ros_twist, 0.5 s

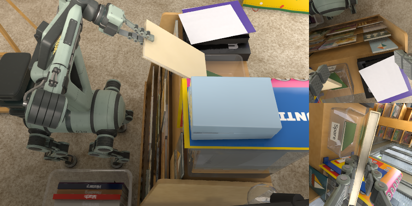R 458 -46 1127, 81 1 -59, 59 0 81, 14. L 438 200 1195, 0 0 -100, 0 100 0, 116. Camera 527 -669 1739, -5 51 -86, 100 3 -4

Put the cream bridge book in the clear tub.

right_twist: {linear: {x: 0.118, y: 0.000, z: -0.153}, angular: {x: -0.01, y: -0.22, z: -0.02}}
right_gripper: {position: 0.000}
left_twist: {linear: {x: 0.000, y: 0.000, z: 0.000}, angular: {x: 0.00, y: 0.00, z: 0.00}}
left_gripper: {position: 0.116}
